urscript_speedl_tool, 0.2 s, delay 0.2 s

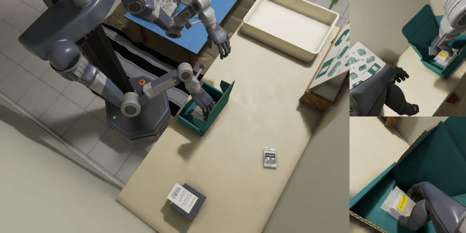R 63 1144 492, -8 99 -11, 80 0 -60, 52, tips 15 14 124, 21 82 125, 4 82 125, -13 80 121, -27 78 109. L 133 1020 733, 9 99 -11, -61 14 78, 75, tips 15 -2 124, 21 -92 126, 4 -92 125, -13 -93 121, -27 -92 108. Base. Camera 1194, -7 93 36, 100 7 0

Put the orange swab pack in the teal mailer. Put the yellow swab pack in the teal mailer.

speedl(in_tool([0.000, 0.000, 0.000, 0.00, 0.00, 0.00]), a=5) # right
rq_move(119) # right
set_thumb([0.005, -0.060, 0.005]) # right
set_index([0.000, 0.035, 0.000]) # right
set_middle([0.000, 0.021, 0.000]) # right
set_ring([-0.004, 0.010, 0.000]) # right
set_little([0.000, 0.006, 0.000]) # right
speedl(in_tool([0.000, 0.000, 0.000, 0.00, 0.00, 0.00]), a=5) # left
rq_move(54) # left
set_thumb([0.000, 0.000, 0.000]) # left
set_index([0.000, 0.000, 0.000]) # left
set_middle([0.000, 0.000, 0.000]) # left
set_ring([0.000, 0.000, 0.000]) # left
set_little([0.000, 0.000, 0.000]) # left
set_base([0.000, 0.000, 0.00])
